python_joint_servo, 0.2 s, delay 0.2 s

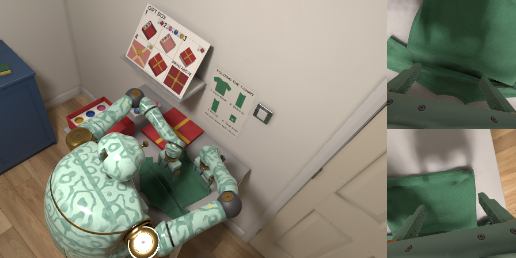R joints 116 17 -115 89 128 -83 90, 533 -69 881, 1 0 -100, 0 -100 0, 97. L joints 109 23 -107 111 -108 89 -119, 412 60 862, -12 0 -99, 4 -100 0, 109. Torso joints 241. Base. Camera -83 -467 2097, 49 42 -77, 78 -60 16
right.servo_j([2.028, 0.295, -2.005, 1.549, 2.236, -1.452, 1.576])
right.gripper.move(0.097)
left.servo_j([1.902, 0.395, -1.866, 1.934, -1.889, 1.553, -2.071])
left.gripper.move(0.109)
torso.move(0.241)
base.move(0.000, 0.000, 0.000)

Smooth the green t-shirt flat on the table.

right.servo_j([2.028, 0.233, -2.003, 1.552, 2.231, -1.428, 1.650])
right.gripper.move(0.109)
left.servo_j([1.825, 0.335, -1.857, 2.054, -1.917, 1.525, -1.873])
